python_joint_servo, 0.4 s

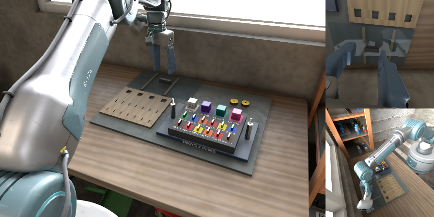R joints -13 60 50 1 69 24, 751 172 92, -1 2 -100, 21 98 2, 58. Torso joints 144. Base. Camera -29 -254 559, 71 37 -60, 44 -90 -4
arm.servo_j([-0.227, 1.049, 0.881, 0.024, 1.207, 0.427])
arm.gripper.move(0.058)
torso.move(0.144)
base.move(0.000, 0.000, 0.000)

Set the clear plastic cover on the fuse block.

arm.servo_j([-0.239, 1.096, 0.843, -0.003, 1.197, 0.250])
